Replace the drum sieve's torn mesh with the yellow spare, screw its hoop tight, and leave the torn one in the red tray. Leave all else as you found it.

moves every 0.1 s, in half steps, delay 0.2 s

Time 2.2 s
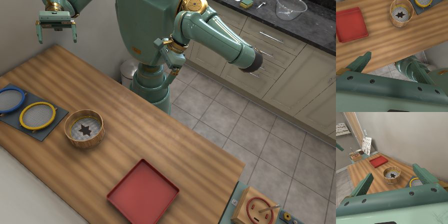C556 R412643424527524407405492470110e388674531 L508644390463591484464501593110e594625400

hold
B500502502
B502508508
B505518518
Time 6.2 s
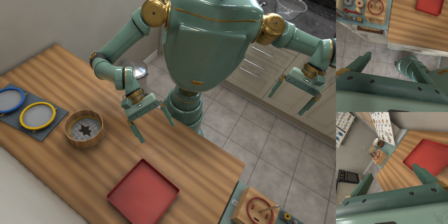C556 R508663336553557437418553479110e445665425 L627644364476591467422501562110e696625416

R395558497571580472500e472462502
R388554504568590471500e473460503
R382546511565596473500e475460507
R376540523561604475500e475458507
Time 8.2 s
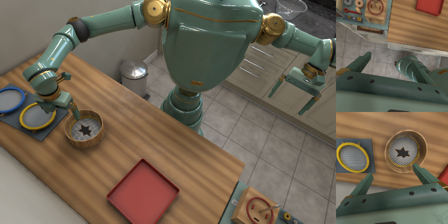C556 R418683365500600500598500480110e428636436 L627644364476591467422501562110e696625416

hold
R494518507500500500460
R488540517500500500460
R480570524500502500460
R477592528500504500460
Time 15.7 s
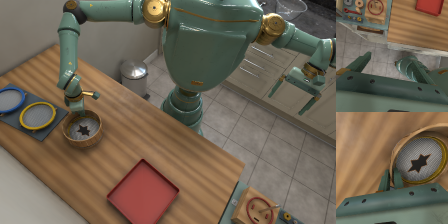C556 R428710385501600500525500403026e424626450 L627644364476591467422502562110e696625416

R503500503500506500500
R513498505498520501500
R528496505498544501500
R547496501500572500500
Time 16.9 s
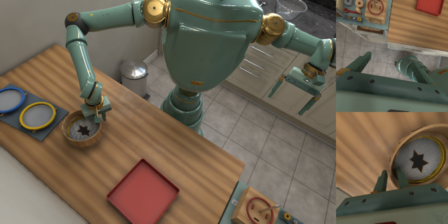C556 R450710374500600500410500457027e426634441 L627644364476591467422502562110e696625416

R499498435500602500500
R487498438500600500500
R475496443498600501500
R464498448498600501500
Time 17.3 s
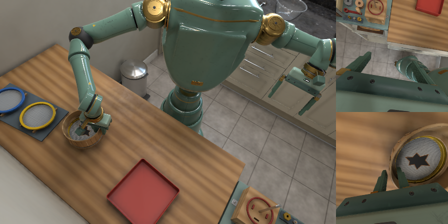C556 R451709360500600501405500530027e431641429 L627644364476591467422502562110e696625416

R453498455500600500500
R445498466500600500500
R439498477500602500500
R436498489500600500500
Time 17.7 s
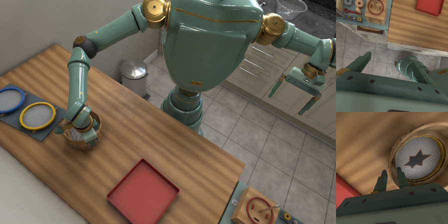C556 R441709348501600500460500592027e437645419 L627644364476591467422502562110e696625416

R435500501501600502500
R434500514501600502500
R439500525501600502500
R444500536501600502500
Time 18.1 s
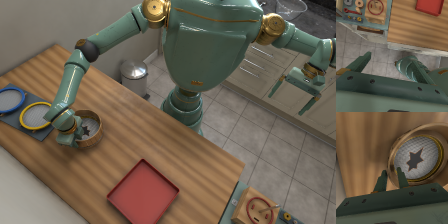C556 R428709348501600500526499597027e438646418 L627644364476591467422501562110e696625416

R451498546500602500500
R461498555500600500500
R471500557502596499500
R483504554502584499500
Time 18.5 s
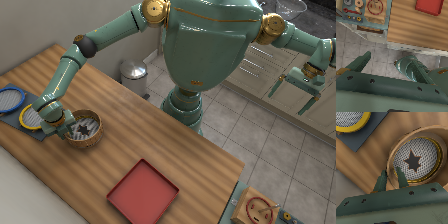C556 R417709356500600500585500552027e435646424 L627644364476591467422501562110e696625416

R491504544502566499500
R496504530502546499500
R502502519500528500473
R501500508
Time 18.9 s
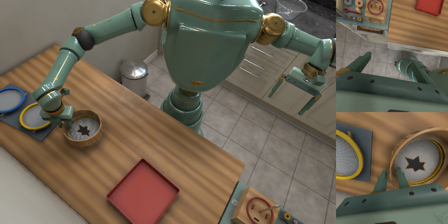C556 R414709367500600500600500497027e431646435 L627644364476591467422501562110e696625416

hold
hold
hold
hold
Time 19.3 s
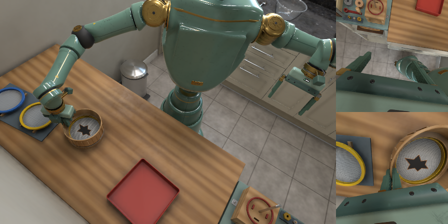C556 R414710368500600500599500489004e430646438 L627644364476591467422501562110e696625416

R501506497502494499500
R500510491502486499500
R503512481501470497500
R506514469501450497500
R514514454501430497500
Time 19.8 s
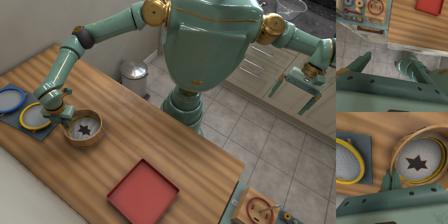C556 R414710367499600499600501494004e431646436 L627644365476591467422501562110e696625416

R522512446499414498500
R533512448499408498500
R541512451499408498500
R549512458499408498500
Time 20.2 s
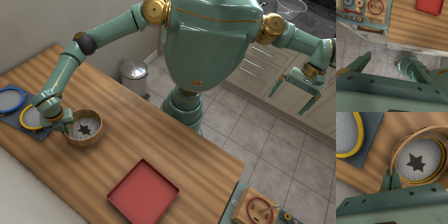C556 R415710358499600500591501543004e434646427 L627644364476591467422502562110e696625416

R555510466499408498500
R560510477499408498500
R562510487499408498500
R561510499499408498500
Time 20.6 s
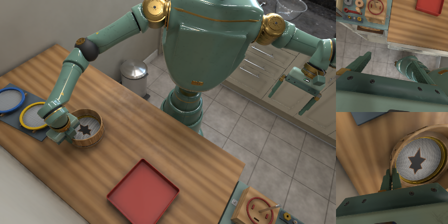C556 R425710349500600500542500591004e437646419 L627644364476591467422502562110e696625416

R561510508500406500500
R557510518500406500500
R554510528500408500500
R548510538500408500500
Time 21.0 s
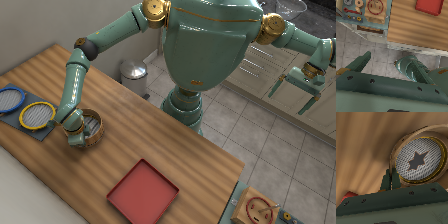C556 R438710348500600500474500597004e437645418 L627644364476591467422501562110e696625416

R540510545500406500500
R530510552500408500500
R519510557500406500500
R508510562500406500500
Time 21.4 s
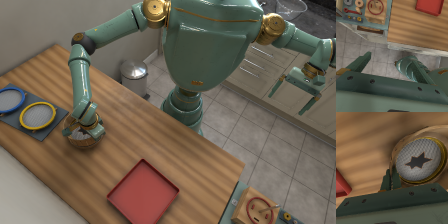C556 R449710355500600500418500558004e434642424 L627644364476591467422501562110e696625416

R498510564501404502500
R487512563503406501500
R476512559503408501500
R464512556503408503500
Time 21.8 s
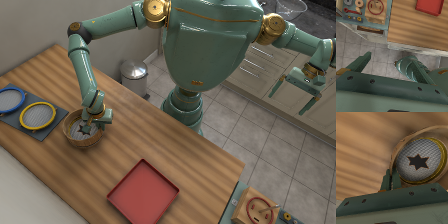C556 R453709368500600499400500491004e429637434 L627644364476591467422501562110e696625416

R455512551502406504500
R448512545502406504500
R442512537502408504500
R437512526502406504500
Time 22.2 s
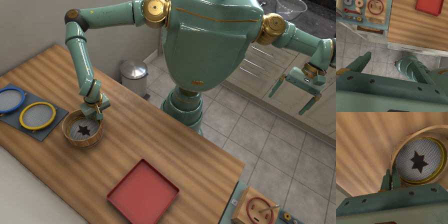C556 R446709380501600499436500423004e425629446 L627644365476591467422501562110e696625416

R435512516502410504500
R440510507501418502500
R450508501501432502500
R463506497502450504500
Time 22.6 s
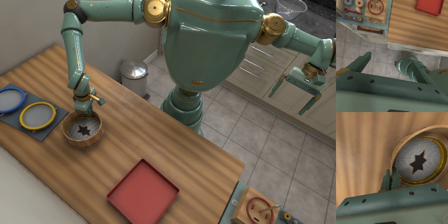C556 R435709385501600499491499400004e424626451 L627644365476591467422501562110e696625416

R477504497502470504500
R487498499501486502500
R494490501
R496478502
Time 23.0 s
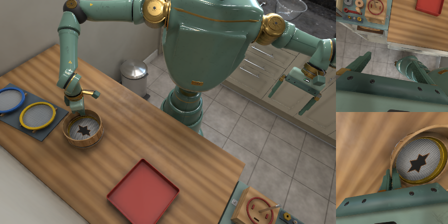C556 R428709384501600499528499404004e424626451 L627644364476591467422501562110e696625416

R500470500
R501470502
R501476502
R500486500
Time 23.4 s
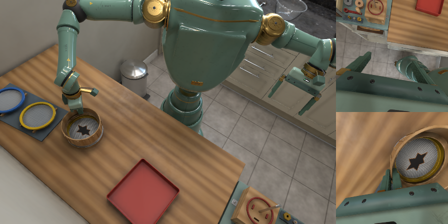C556 R427705384500600500530500405007e424625452 L627644364476591467422502562110e696625416

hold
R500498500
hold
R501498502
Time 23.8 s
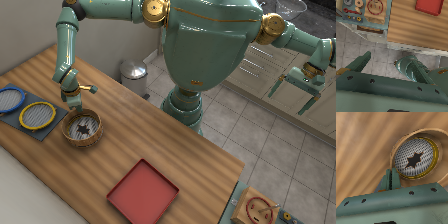C556 R427702384500600500530500405004e424624452 L627644364476591467422501562110e696625416

R503498512500510500500
R509498525500522500500
R514500542500538500500
R521500556499552498500
R522500564499560498500
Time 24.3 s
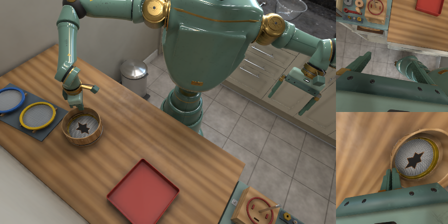C556 R428702388500600500519500402004e424622454 L627644364476591467422501562110e696625416

R525500570500566500500
R525500570500566500500e508470551
R524500568500564500500
R524500568500564500500
